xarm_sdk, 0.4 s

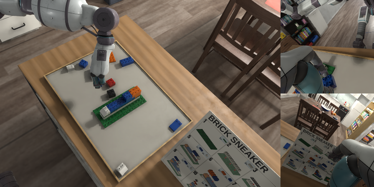R 672 -452 366, 0 0 -100, 100 0 0, 119, tips 21 -14 152, 30 130 154, 6 130 155. L 716 132 104, -3 -1 -100, 56 83 -2, 12, tips 21 -34 153, 23 -80 155, 9 -54 79. Base. Camera 505 -319 848, 37 36 -85, 82 -56 12
right.set_servo_cartesian([671.6, -452.1, 366.3, 179.9, 0.0, 90.0])
right.set_gripper_position(850)
right.move_thumb(21.3, -13.6, 151.9)
right.move_index(29.9, 129.6, 153.6)
right.move_middle(5.8, 130.3, 154.5)
left.set_servo_cartesian([716.4, 132.1, 103.6, -178.6, -1.0, 146.0])
left.set_gripper_position(87)
left.move_thumb(20.9, -34.4, 152.8)
left.move_index(23.1, -79.8, 154.6)
left.move_middle(8.8, -54.3, 79.4)
base.move(0.0, 0.0, 0.0)

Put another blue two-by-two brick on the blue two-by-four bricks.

right.set_servo_cartesian([671.0, -452.3, 364.7, 180.0, 0.0, 90.0])
right.move_thumb(21.2, -13.5, 151.9)
left.set_servo_cartesian([748.2, 41.3, 112.4, -177.9, 0.2, 178.0])
left.set_gripper_position(0)
left.move_thumb(24.9, -58.4, 145.8)
left.move_index(27.6, -55.2, 146.5)
left.move_middle(8.8, -56.3, 78.4)
base.move(-0.1, 0.0, 0.0)
